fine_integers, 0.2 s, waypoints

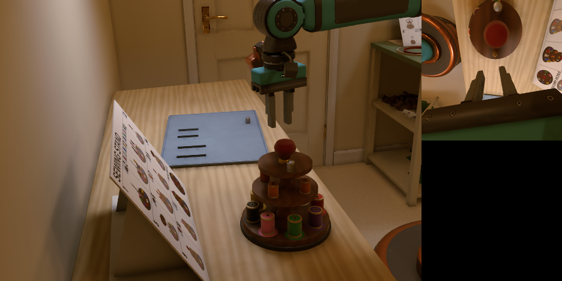R 634 -144 231, -1 2 -100, 99 -13 -1, 30. Camera 1229 633 601, -44 -81 -39, -87 50 -6
63389,-14361,23150,-23507,-20579,-85,2957

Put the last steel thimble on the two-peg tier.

60489,-20324,22233,-23550,-20606,10,2958
